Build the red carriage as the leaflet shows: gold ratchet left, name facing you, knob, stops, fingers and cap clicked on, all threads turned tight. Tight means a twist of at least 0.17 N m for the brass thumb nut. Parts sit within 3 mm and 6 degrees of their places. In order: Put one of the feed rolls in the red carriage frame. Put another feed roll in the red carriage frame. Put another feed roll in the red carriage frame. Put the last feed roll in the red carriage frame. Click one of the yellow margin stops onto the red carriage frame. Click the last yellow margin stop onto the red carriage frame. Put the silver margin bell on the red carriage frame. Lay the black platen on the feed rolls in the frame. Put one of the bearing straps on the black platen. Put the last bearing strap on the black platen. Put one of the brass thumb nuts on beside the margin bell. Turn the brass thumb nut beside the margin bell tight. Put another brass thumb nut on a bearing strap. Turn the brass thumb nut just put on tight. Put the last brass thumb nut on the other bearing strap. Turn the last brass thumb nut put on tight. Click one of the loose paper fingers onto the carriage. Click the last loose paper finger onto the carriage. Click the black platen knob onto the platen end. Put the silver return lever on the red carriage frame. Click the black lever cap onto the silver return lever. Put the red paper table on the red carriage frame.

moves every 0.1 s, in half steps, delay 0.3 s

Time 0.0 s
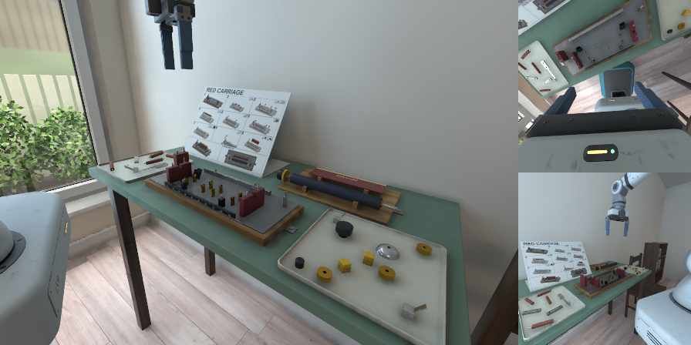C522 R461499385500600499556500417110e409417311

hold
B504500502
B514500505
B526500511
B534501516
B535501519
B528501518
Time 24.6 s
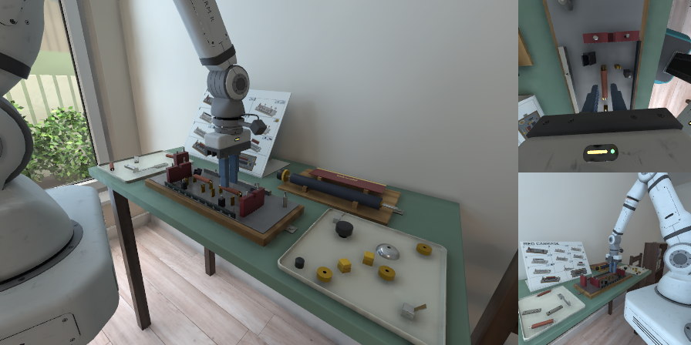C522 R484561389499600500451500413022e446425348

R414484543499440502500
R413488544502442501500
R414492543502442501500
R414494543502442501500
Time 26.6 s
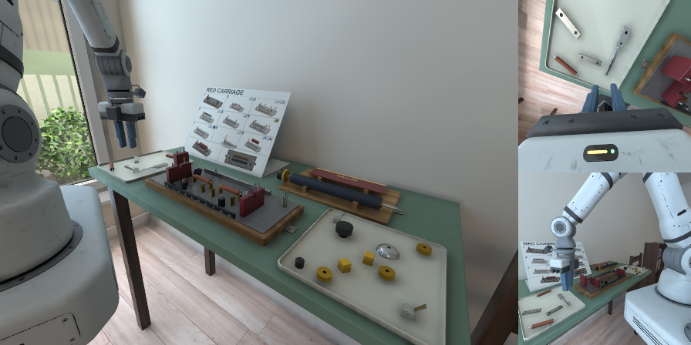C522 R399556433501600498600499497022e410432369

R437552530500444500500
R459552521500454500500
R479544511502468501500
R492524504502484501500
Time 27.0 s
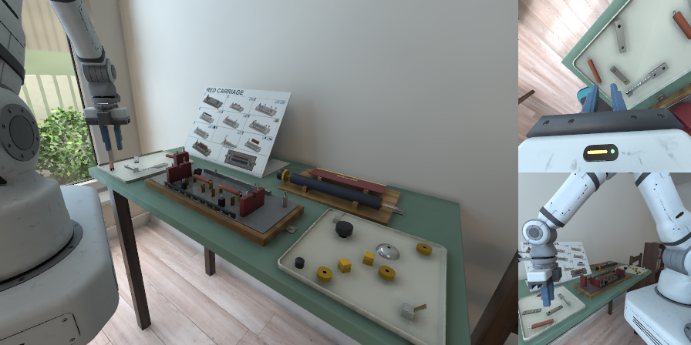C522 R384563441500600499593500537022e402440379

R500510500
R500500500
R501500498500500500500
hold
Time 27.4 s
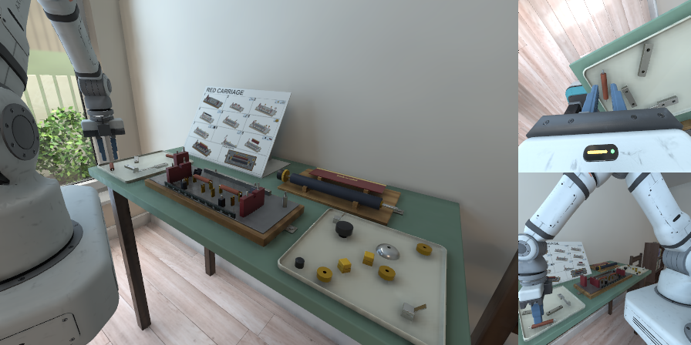C522 R379570443501600499583500555022e400444383

R501506498
R503518500
R503530500
R501530498
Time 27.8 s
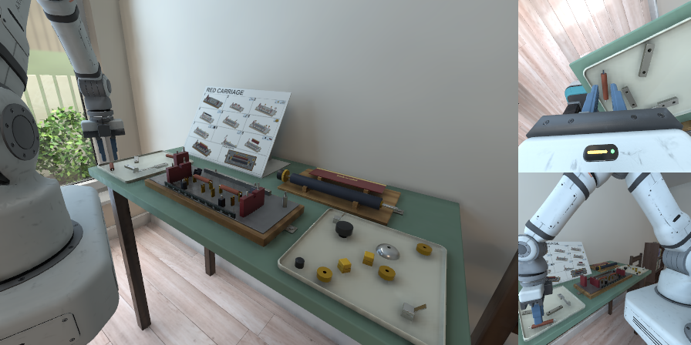C522 R379571443501600499583500555022e400444383

R500522500
R500510500
hold
hold
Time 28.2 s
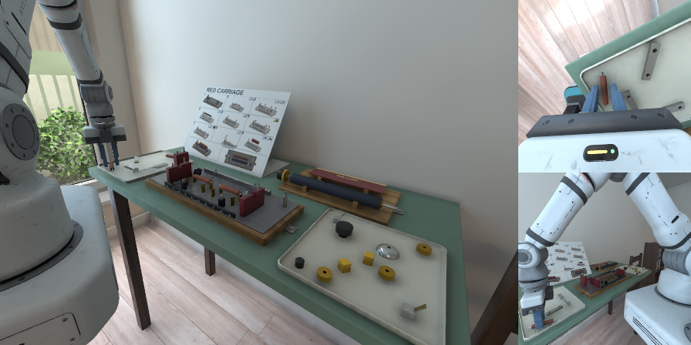C522 R380576442501600499583500555022e399446385

R500500500500500500478
R500500500
hold
hold
hold
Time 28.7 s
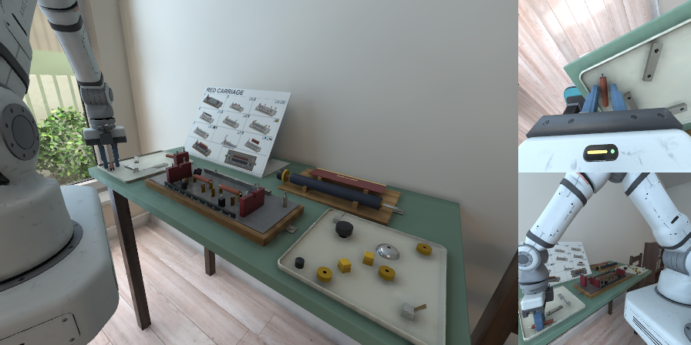C522 R380577443501600499583500555019e399447386

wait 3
R500482500500504500500
R501460498500512500500
R509438495500530500500
R519430489500548500500
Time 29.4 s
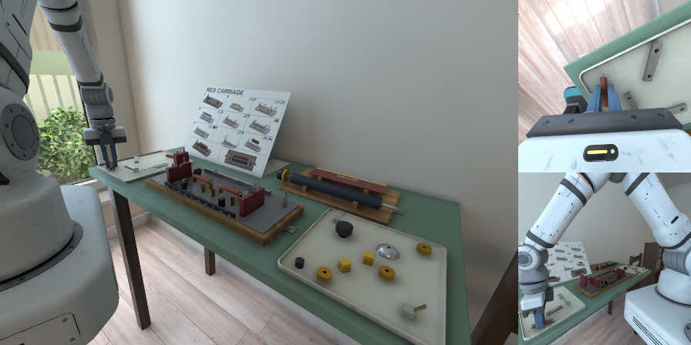C522 R380577443501600499583500555011e399446385

R532432484500558500500
R544438476500560500500
R556450470500560500500
R561458466500560500500
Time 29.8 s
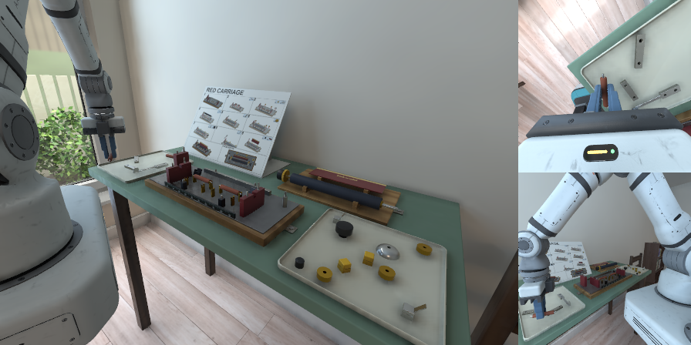C522 R382564441500600499594500534011e403439377

R565468464498558499500
R568474464498558499500
R570482461500558500500
R570486461500560500500
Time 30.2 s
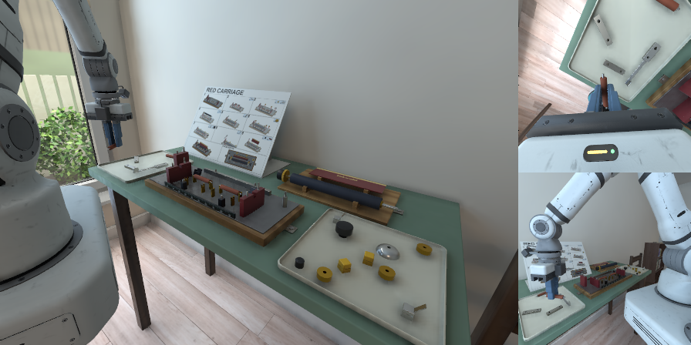C522 R393555435500600499600500492011e410431368

R570490461500560500500
R572492462498560499500
R572494462498558499500
R573496460500558500500
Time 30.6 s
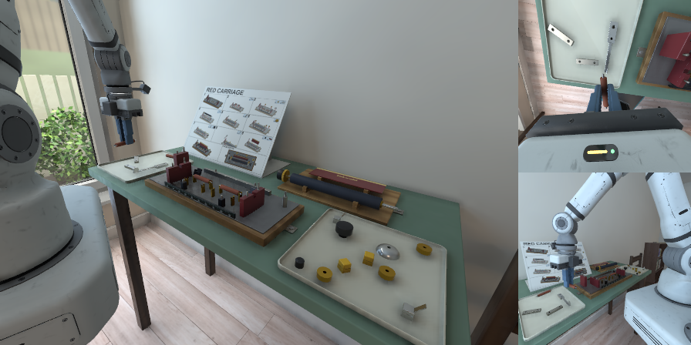C522 R407551428499600499588500453011e417427360

R572500462500558500500
R573500460498560499500
R572502462498560499500
R572502462500558497500
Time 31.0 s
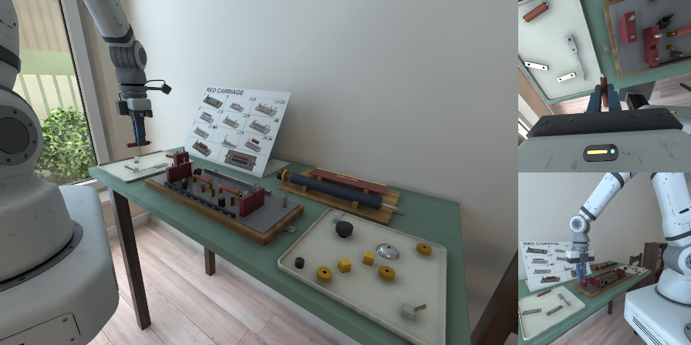C522 R422550420499600499562500421011e422424354

R572504462501558498500
R570506461500558500500
R572510459500560500500
R572510462498560499500
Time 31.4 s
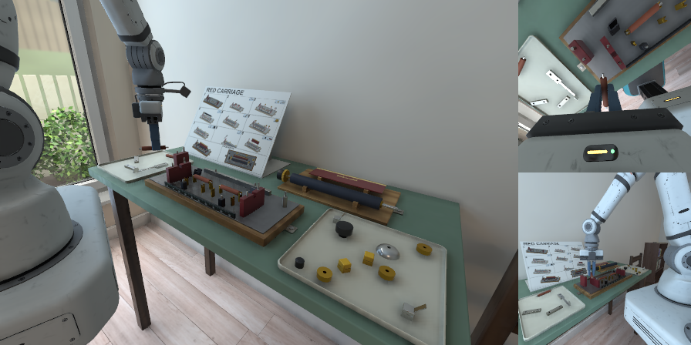C522 R436550412499600499525500403011e427422349

R570516461498558499500
R568522464500558497500
R563534468500558497500
R553542470498554499500
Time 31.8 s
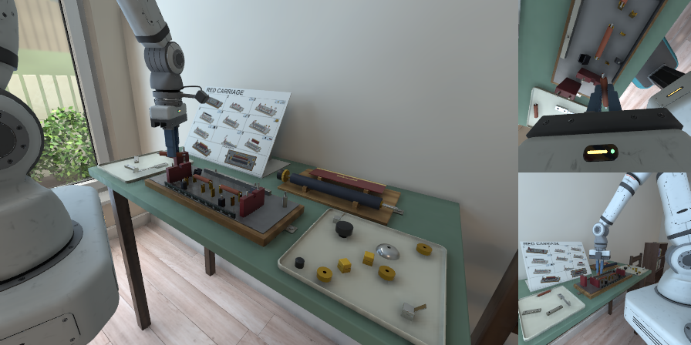C522 R450552404499600499483499401011e432422347

R535544481500540500500
R516536492501524498500
R501522498501510498500
hold
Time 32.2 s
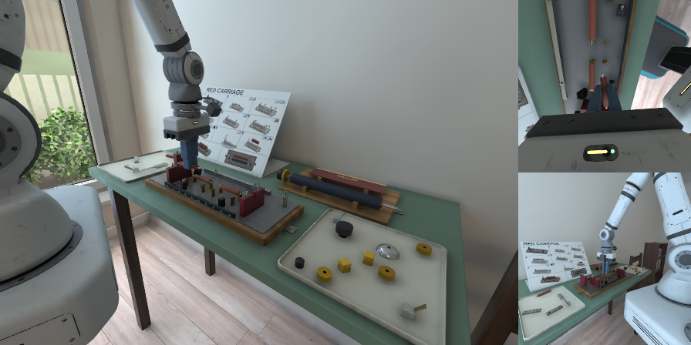C522 R462559397499600499447499415011e438424351

hold
R500498500500500500500
hold
hold
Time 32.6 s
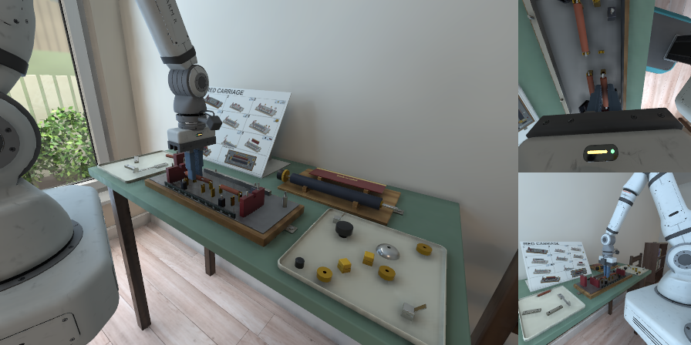C522 R463563397500600500441500419011e440425353

R500506500
R500512500
R500516500
R500514500
R500514500
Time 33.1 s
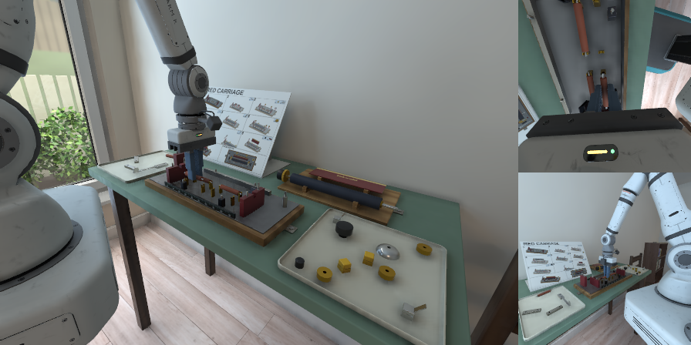C522 R463564397500600500441500419011e440426354

R500512500
R500508500
hold
R500500500
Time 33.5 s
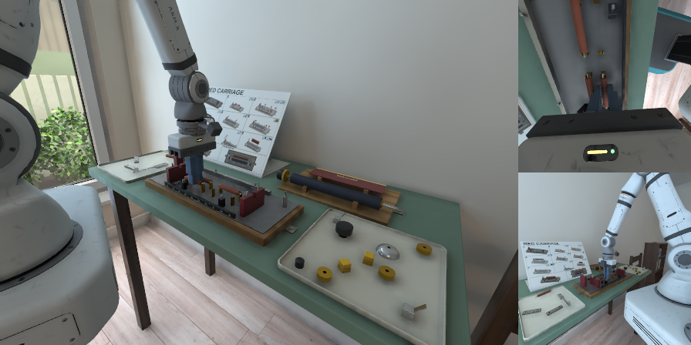C522 R463567397500600500441500419011e441427356

hold
hold
R500500500500502500510
R500500500500502500507
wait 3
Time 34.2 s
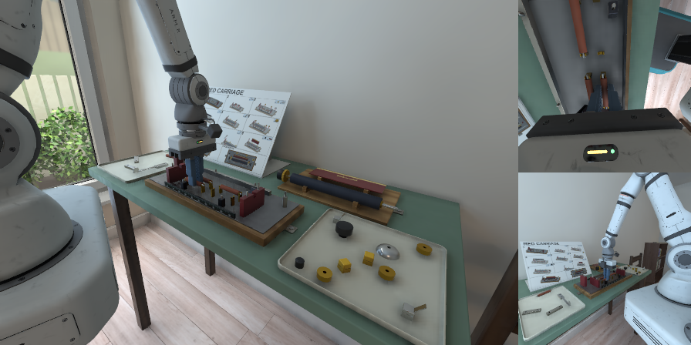C522 R463568397500600500441500419011e442427357

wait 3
R500480500
R498460503500498500500
R489434517
R479426534500496500500
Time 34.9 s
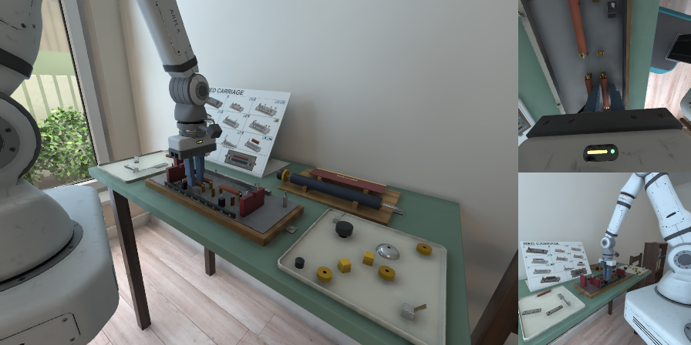C522 R463567397499600500441499420018e441427356

R465430562500496500500
R453444580499494502500
R445460594499494502500
R440474598500494500500
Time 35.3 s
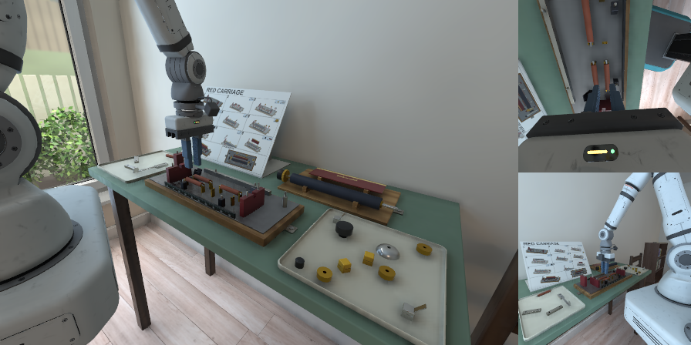C522 R459553403500600500443500418018e435423349

R439484599500496500500
R440490600500496500500
R440496600502494501500
R440500600502494501500
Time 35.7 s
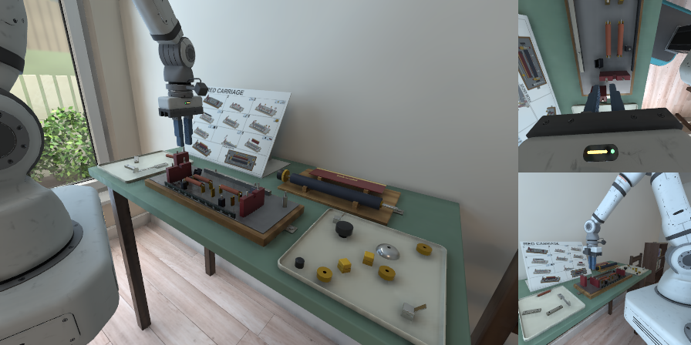C522 R448547423500600499446499416018e431425356

R439504599502496501500
R440510600502496501500
R440518600502494501500
R442526599500494500500
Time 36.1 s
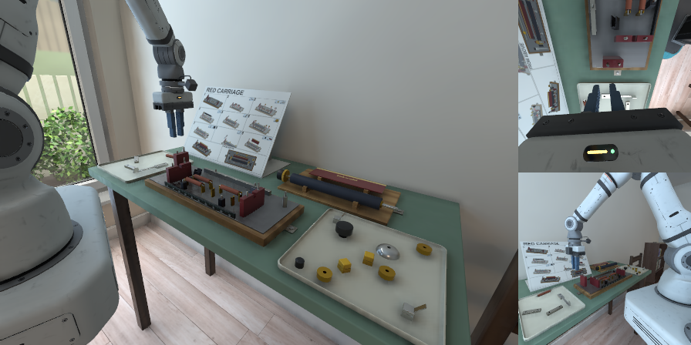C522 R436547443500600499449499414018e427432369

R444538593500494500500
R449552587
R456570570502496501500
R469582554502494501500
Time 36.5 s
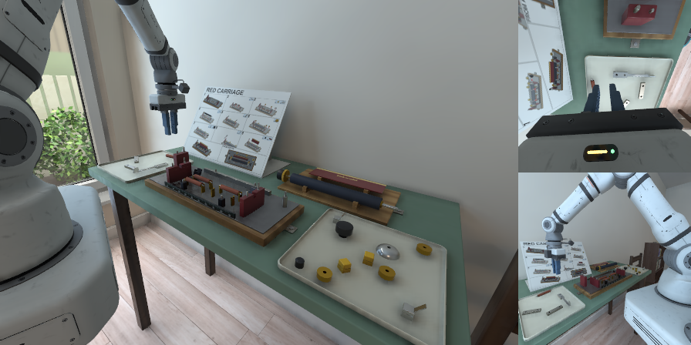C522 R425552463500600499452499412018e423443385

R482574529
R493556512
R499528502
R500510500
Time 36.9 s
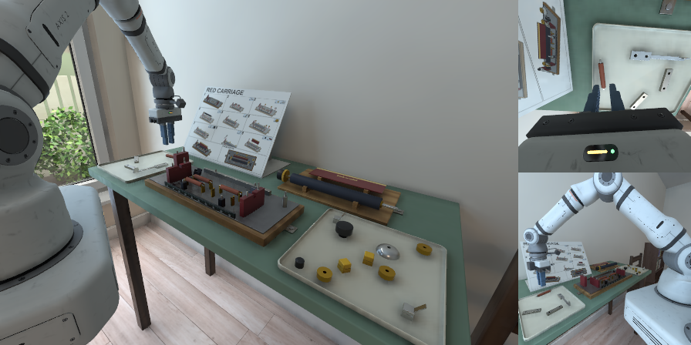C522 R418567474500600499455499411018e420456397

hold
hold
R500514500500498500500
R500526500
R500532500
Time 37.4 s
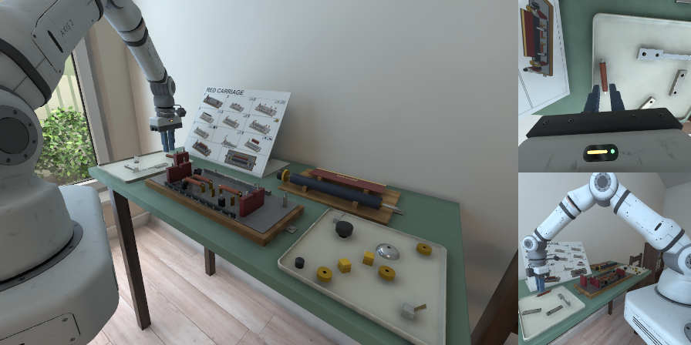C522 R417571475500600499455499411018e420458399

R500526500
R500516500
R500508500
hold
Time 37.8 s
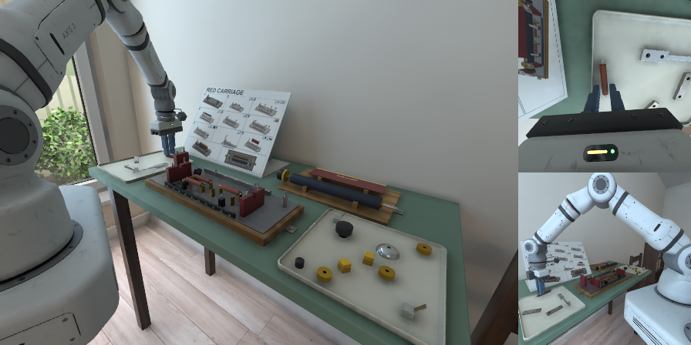C522 R417575475500600499456499410018e420460401

R501498498501500498482
R500498500
hold
hold
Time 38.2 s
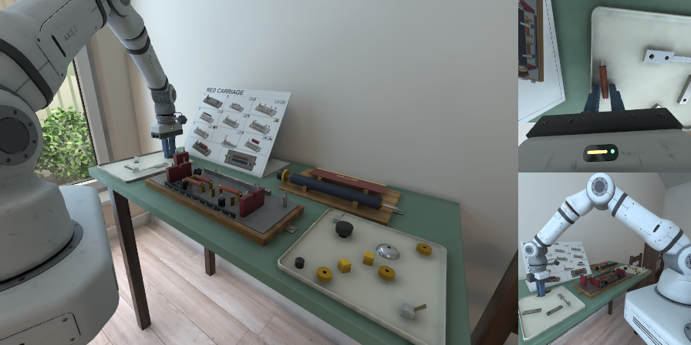C522 R417577475500600499456499410018e420461401

hold
hold
R500482500
R502460497
R507430488500502500500
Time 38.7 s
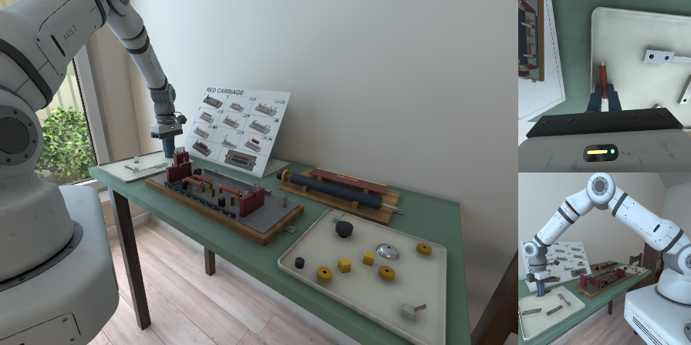C522 R417577475500600500456500410011e419461401

R517416475500504500500
R531414456500504500500
R545424439499504502500
R554438423499504502500
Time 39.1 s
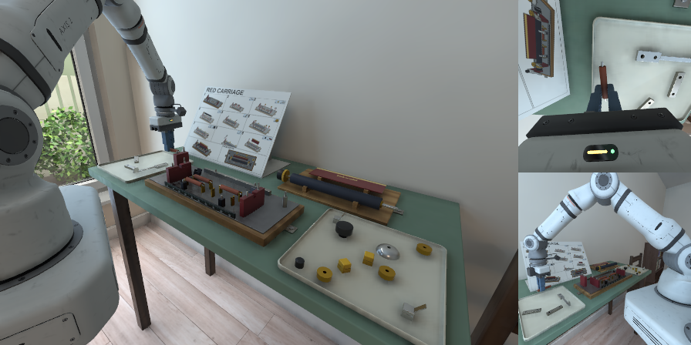C522 R419565473500600500455500411011e420453395

R559452417500504500500
R562466409498504499500
R565476409498506499500
R566484407
